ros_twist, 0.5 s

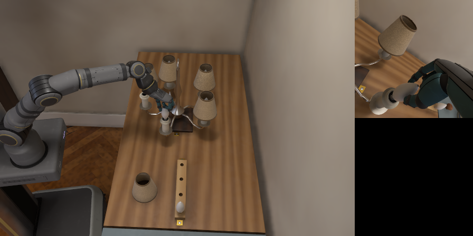R 631 48 236, 1 2 -100, 87 -49 0, 11, tips 7 22 105, 17 54 105, 5 38 59. Base. Camera 563 -802 1165, 9 65 -76, 99 -13 1

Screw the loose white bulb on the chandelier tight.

twist: {linear: {x: 0.000, y: 0.000, z: -0.001}, angular: {x: 0.00, y: 0.00, z: 0.00}}
gripper: {position: 0.019}
thumb: {thumb_x: -0.007, thumb_y: -0.036, thumb_z: 0.005}
index: {index_x: -0.004, index_y: 0.033, index_z: 0.006}
middle: {middle_x: 0.000, middle_y: 0.000, middle_z: 0.000}
cmd_vel: {linear: {x: 0.000, y: 0.000}, angular: {z: 0.000}}
